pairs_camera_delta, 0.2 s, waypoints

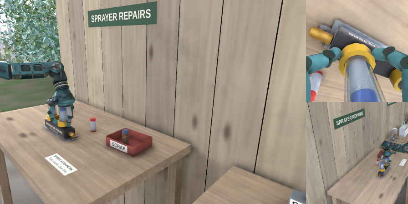R -424 89 1040, -12 93 36, -72 -33 62, 56, tips 0 -37 153, 31 18 152, -31 18 152. Base. Camera 452, 2 -96 -27

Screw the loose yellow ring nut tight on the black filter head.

position x=-1 y=+0 z=+1 rotation rx=-0.5 ry=+22.6 rz=+6.3 grip=-18 thumb thumb_x=+0 thumb_y=+14 thumb_z=-4 index index_x=-15 index_y=-9 index_z=-5 middle middle_x=+14 middle_y=-8 middle_z=-5 | base forward=+0 left=+0 turn_left=+0.0
